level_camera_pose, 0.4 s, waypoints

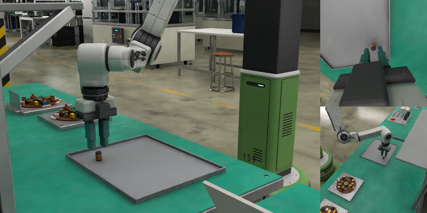R -168 359 1010, 0 100 0, -79 0 -61, 26. Base. Camera 411, 0 25 97, 100 1 0
R458590502500600500421500439026 B500500500

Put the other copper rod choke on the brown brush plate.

R458596503500600500420500440026
